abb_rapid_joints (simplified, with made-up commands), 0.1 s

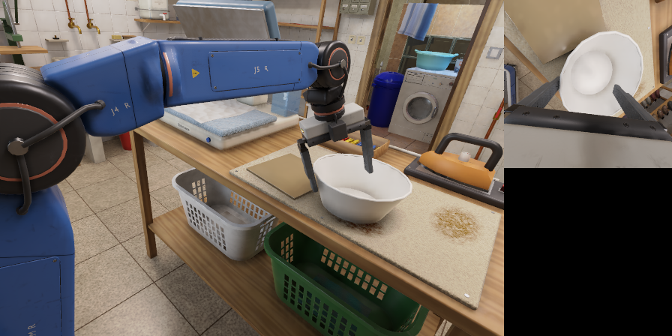R joints 55 5 85 -11 72 -60, 613 -648 960, 4 -36 -93, 10 -92 37, 128. Camera 19 -394 1288, 88 -5 -47, -2 -100 7
MoveAbsJ [55.2,4.8,84.5,-10.7,71.7,-59.9], v10, fine, tool0;
g_MoveTo 128.0;

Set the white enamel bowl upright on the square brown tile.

MoveAbsJ [54.3,3.6,86.2,-11.0,71.5,-58.9], v80, fine, tool0;
